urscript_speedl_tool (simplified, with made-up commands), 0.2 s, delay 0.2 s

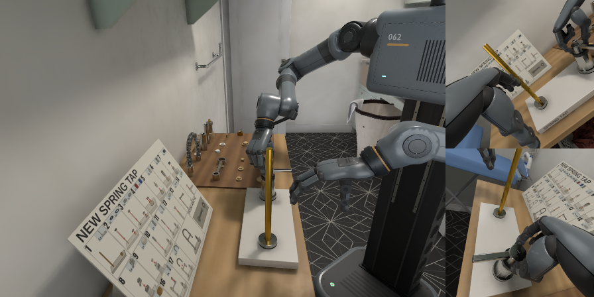R 116 440 754, 18 98 -12, -64 2 -77, 14, tips 14 25 123, 25 66 124, 6 45 63, -14 43 56. L 203 385 513, -26 96 6, 94 26 -22, 96, tips 17 13 122, 29 -106 123, 6 -107 125, -18 -107 121. Base. Camera 570, -3 42 91, 100 6 0

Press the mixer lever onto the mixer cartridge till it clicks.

right: speedl(in_tool([0.003, 0.004, -0.023, 0.00, 0.00, 0.00]), a=5)
right: rq_move(254)
right: set_thumb([0.000, 0.000, 0.000])
right: set_index([0.000, 0.000, 0.000])
right: set_middle([0.000, 0.000, 0.000])
right: set_ring([0.000, 0.000, 0.000])
left: speedl(in_tool([0.000, 0.000, 0.000, 0.00, 0.00, 0.00]), a=5)
left: rq_move(0)
left: set_thumb([0.000, 0.000, 0.000])
left: set_index([0.000, 0.000, 0.000])
left: set_middle([0.000, 0.000, 0.000])
left: set_ring([0.000, 0.000, 0.000])
set_base([0.000, 0.000, 0.00])
